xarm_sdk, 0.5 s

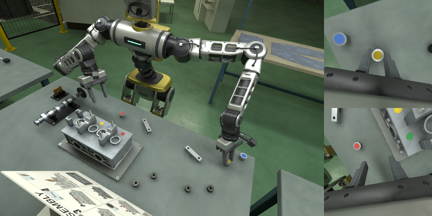R 333 -55 140, 8 28 -96, 96 -28 0, 50. L 281 583 34, 18 30 -94, 85 -52 0, 29. Base. Camera 788 447 681, -68 -27 -68, -44 89 9
right.set_servo_cartesian([333.2, -54.8, 139.6, 179.9, -16.7, 73.6])
right.set_gripper_position(390)
left.set_servo_cartesian([280.6, 583.4, 34.4, -179.7, -20.2, 58.3])
left.set_gripper_position(222)
base.move(0.0, 0.0, 0.0)

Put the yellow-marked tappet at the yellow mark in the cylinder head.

right.set_servo_cartesian([279.2, 13.3, 58.7, 180.0, -15.0, 73.3])
left.set_servo_cartesian([280.1, 582.8, 32.3, -179.7, -20.1, 58.3])
left.set_gripper_position(0)
base.move(0.0, -0.1, 0.0)
